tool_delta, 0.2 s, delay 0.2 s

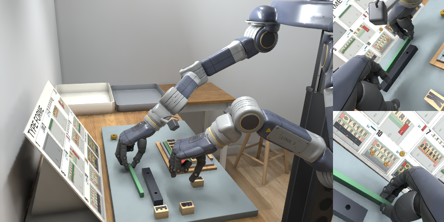R -102 477 811, -13 99 -4, -94 -14 -30, 5, tips 15 36 124, 24 55 126, 6 56 125, -9 41 60, -21 40 55. L 55 432 685, -13 99 3, 98 14 -17, 20, tips 15 -22 124, 15 -71 126, 6 -44 74, -10 -40 66, -21 -39 60. Base. Camera 518, 1 35 94, 100 -3 0

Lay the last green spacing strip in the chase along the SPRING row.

R500501493500500500495t503521492i497489496m499490495r500501497l499501496 L500500500500500500501t500500500i500500500m500500500r500500500l500500500 B500500500
